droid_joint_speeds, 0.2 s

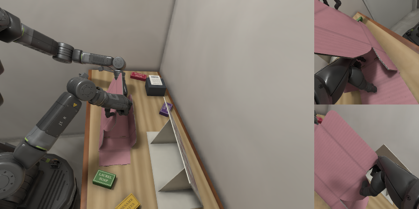R joints 48 6 -48 96 18 -79 29, 526 60 183, 16 9 -98, 88 44 19, 25, tips 17 19 106, 17 74 108, 6 44 75, -10 40 66, -22 39 60. L joints 34 40 -25 71 82 -81 -76, 482 312 27, 1 0 -100, -21 98 -1, 63, tips 15 6 124, 14 -98 126, 6 -45 63, -10 -41 57, -22 -42 51. Torso joints 310. Base. Camera 576 -461 716, 14 75 -65, 98 -2 19

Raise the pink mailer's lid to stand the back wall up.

[0.04, -0.03, 0.01, -0.11, 0.00, 0.01, -0.01, 0.75, 0.000, 0.000, 0.000, 0.000, 0.000, 0.000, 0.000, 0.000, 0.000, 0.000, 0.000, 0.000, 0.000, 0.000, 0.000, 0.00, 0.00, 0.00, 0.00, 0.00, 0.00, 0.00, 0.50, 0.001, 0.005, 0.000, 0.000, -0.005, 0.000, 0.000, 0.000, 0.000, 0.002, -0.005, -0.007, 0.000, 0.000, 0.000, 0.000, 0.000, 0.000, 0.00]
